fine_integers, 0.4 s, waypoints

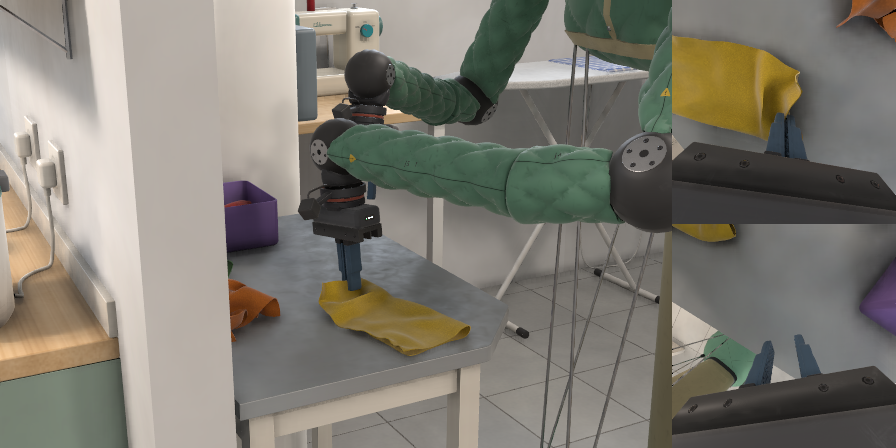R 536 -141 107, 16 22 -96, 82 -57 0, 30. L 626 103 35, -5 11 -99, 40 -91 -12, 2. Base. Camera 1019 1442 560, -25 -92 -30, -96 27 -2
53559,-14123,10675,-26518,-13858,-3737,2983,62580,10272,3517,-29619,-6234,405,215,0,0,0

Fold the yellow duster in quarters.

53574,-14040,10680,-26524,-13863,-3737,2983,61679,12604,7017,-29725,-6285,353,0,4,0,3
